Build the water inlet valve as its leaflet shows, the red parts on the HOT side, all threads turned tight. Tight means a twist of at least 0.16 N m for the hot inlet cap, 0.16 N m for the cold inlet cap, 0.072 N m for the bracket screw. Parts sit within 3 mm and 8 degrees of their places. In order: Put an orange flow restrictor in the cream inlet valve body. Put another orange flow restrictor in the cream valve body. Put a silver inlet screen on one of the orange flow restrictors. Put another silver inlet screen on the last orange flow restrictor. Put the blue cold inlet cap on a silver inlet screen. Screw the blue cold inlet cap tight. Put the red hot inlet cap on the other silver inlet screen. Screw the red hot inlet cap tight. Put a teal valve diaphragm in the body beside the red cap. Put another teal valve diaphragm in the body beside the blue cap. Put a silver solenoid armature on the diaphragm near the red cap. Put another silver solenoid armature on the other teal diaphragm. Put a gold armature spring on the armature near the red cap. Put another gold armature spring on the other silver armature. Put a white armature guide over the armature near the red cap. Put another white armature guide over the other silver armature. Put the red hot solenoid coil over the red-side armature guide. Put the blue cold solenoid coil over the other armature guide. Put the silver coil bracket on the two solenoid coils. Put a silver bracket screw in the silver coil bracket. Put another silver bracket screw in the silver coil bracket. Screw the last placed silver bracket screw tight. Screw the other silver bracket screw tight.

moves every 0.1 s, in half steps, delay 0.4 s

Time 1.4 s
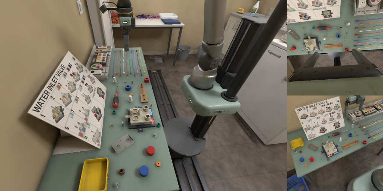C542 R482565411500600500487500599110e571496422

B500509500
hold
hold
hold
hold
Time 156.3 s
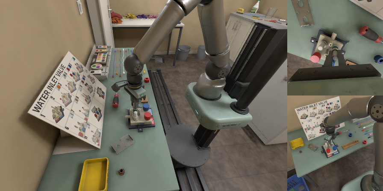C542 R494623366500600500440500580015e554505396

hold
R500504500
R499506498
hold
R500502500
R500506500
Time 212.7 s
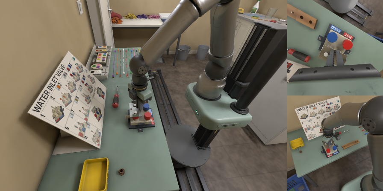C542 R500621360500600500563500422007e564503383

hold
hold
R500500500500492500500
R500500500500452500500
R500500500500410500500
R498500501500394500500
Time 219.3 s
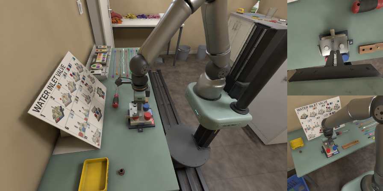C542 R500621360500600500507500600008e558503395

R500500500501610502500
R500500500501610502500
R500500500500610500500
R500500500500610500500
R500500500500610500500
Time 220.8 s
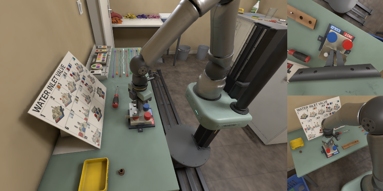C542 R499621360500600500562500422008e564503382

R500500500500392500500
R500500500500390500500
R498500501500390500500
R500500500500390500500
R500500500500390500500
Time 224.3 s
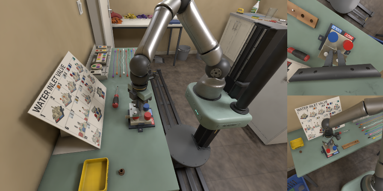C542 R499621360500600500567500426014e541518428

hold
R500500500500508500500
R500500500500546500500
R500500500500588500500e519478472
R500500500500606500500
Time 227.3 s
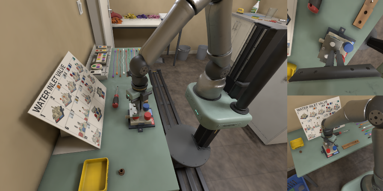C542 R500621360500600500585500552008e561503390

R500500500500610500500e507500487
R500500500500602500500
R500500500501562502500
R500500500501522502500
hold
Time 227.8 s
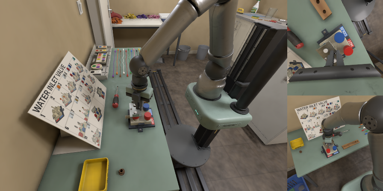C542 R500621360500600500588500452008e563503384

hold
R500500500500500500510
R500500500500500500506
hold
hold
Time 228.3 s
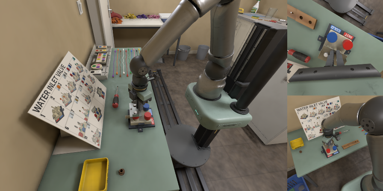C542 R500621360500600500563500422008e564503382

R500500500500492500500
R500500500500452500500
R498500501500412500500
R500500500500394500500
R500500500500390500500
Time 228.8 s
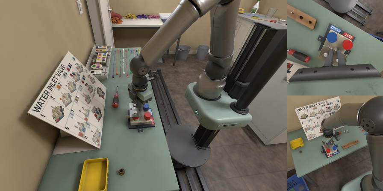C542 R500621360500600500563500423014e564503382

R500500500500390500500
R500500500500390500500
R500500500500390500500
R500500500502390499500
R500500500502390499500
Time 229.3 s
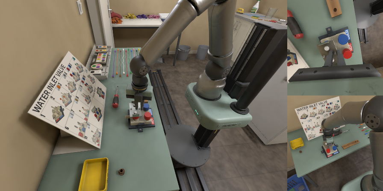C542 R499621360499600500600501498014e563502386

R500500500500390500500
R500500500499390498500
R500500500500390500500e486504527
R500500500500390500500
R501500502500390500500
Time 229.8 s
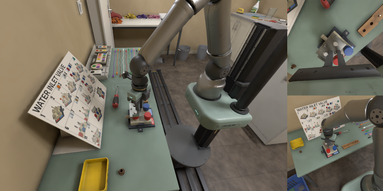C542 R499621360500600500559500581014e560503391

R500500500500390500500
R500500500500392500500
R499500498500392500500
R500500500500390500500
R500500500500390500500
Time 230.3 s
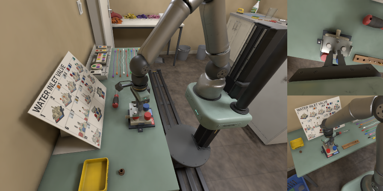C542 R500621360500600500449500586014e557503398

R500500500500390500500e482510532
R500500500500390500500
R500500500500390500500
R500500500500390500500
R500500500500392500500
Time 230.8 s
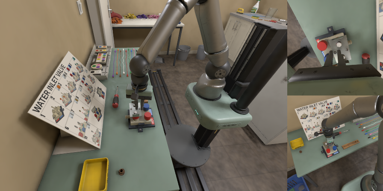C542 R499621360500600500400500499014e554505405

R500502500500390500500
R500502500500390500500e474524541
R500500500500392500500
R500500500500392500500
R500500500500390500500
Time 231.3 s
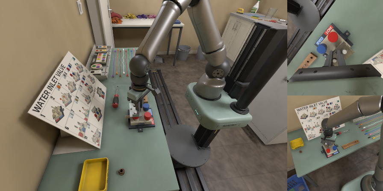C542 R499621360500600500443500418014e549509414

R500500500500398500500
R500500500500438500500
R500500500500478500500
hold
hold
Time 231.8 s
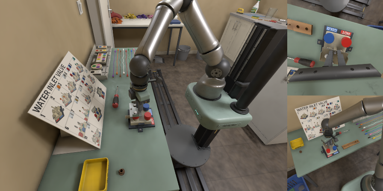C542 R499621360500600500552500414014e542516425

R500502500500502500486
hold
R500500500
hold
R500500500500508500500
R500500500500546500500
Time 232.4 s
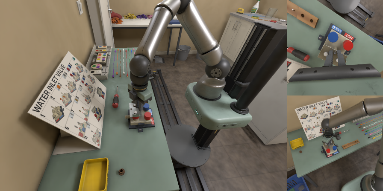C542 R499621360500600500567500425009e540518428

R500500500500588500500
R500500500500606500500
R500500500500608500500
R500500500500610500500
R500500500500610500500
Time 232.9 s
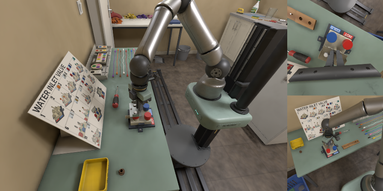C542 R499621360500600500554500416008e541517426

R500500500500610500500
R500500500502610499500
R500500500502608499500e514488470
R500500500501608502500
R500500500501610502500
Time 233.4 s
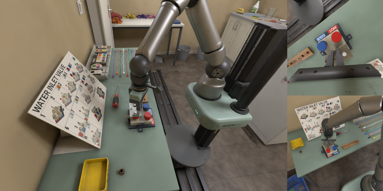C542 R499621360500600500455500411008e548509415

R500500500500610500500
R500500500500610500500
R500500500500608500500
R500500500500608500500
R500500500500610500500
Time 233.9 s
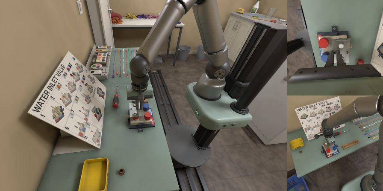C542 R500621360500600500400500495008e553505406

R500500500500610500500
R500500500500610500500
R500500500500610500500
R500500500500608500500
R500500500500610500500e507500487
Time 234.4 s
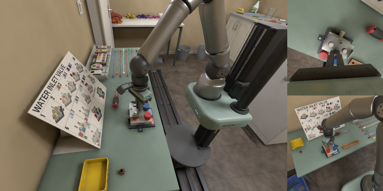C542 R500621360500600500446500584008e557503398

R500500500500610500500
R500500500500610500500
R500500500500610500500
R500500500500610500500
R500500500500610500500
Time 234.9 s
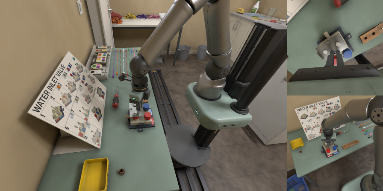C542 R500621360500600500547500588008e559503392

R500500500500610500500
R500500500500610500500
R500500500500608500500
R500500500500602500500
R500500500500564500500
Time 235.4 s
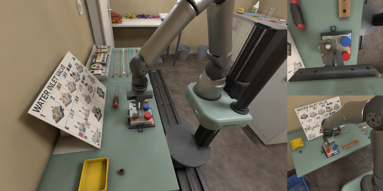C542 R500621360500600500600500503008e562503387

hold
hold
hold
R500500500500500500510
R500500500500500500506
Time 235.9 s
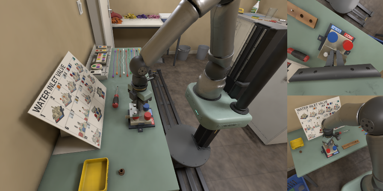C542 R499621360500600500566500425008e564503382

hold
hold
R500500500500474500500
R500500500500430500500
R498500501500400500500
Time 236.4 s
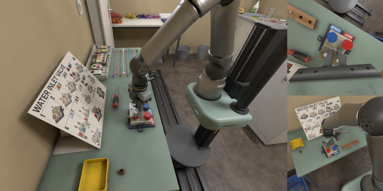C542 R499621360500600500563500422014e564503382

R500500500500392500500
R500500500500390500500
R500500500500390500500
R500500500500390500500
R500500500500390500500e489500527
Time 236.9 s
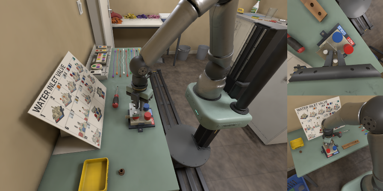C542 R499621360500600500591500458014e563503384

R500500500500390500500
R498500501500390500500
R500500500500390500500
R500500500500390500500
R500500500500390500500
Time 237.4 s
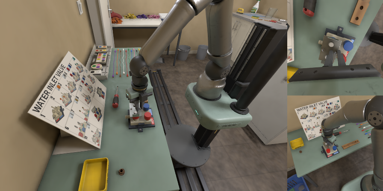C542 R500621360500600500581500559014e561503390

R500500500500390500500
R500500500500390500500
R500500500502392499500
R500500500500390500500
R500500500500390500500e484506531
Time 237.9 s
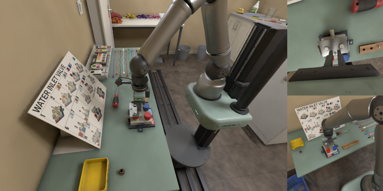C542 R499621360500600500488500599014e558503396

R501500502500390500500
R500502500500390500500
R500500500500390500500
R500500500500390500500
R500500500500390500500
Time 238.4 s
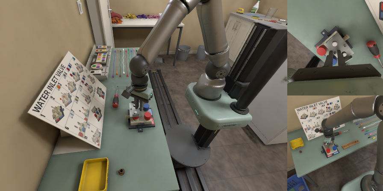C542 R499621360500600500408500539014e554505403

R500500500500390500500
R500500500500390500500
R500500500500392500500e476522540
R500500500500390500500
R500502500500390500500
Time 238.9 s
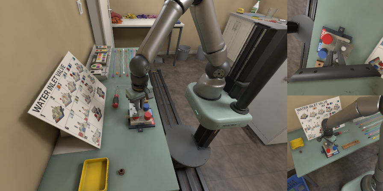C542 R500621360500600500421500439014e550507411

R500502500500390500500
R500500500500390500500
R500500500500416500500
R500500500500460500500
hold
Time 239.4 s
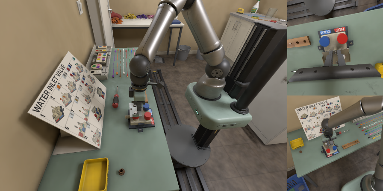C542 R499621360500600500515500401014e544513422

hold
R500500500500502500486
hold
hold
hold
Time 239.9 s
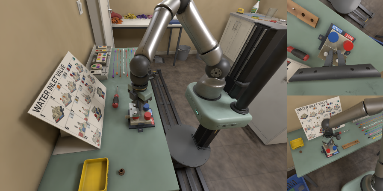C542 R499621360500600500568501427014e540518428

R500500500500508500500
R500502500500546500500
R500502500500588500500
R500502500500606500500
R500502500500610500500
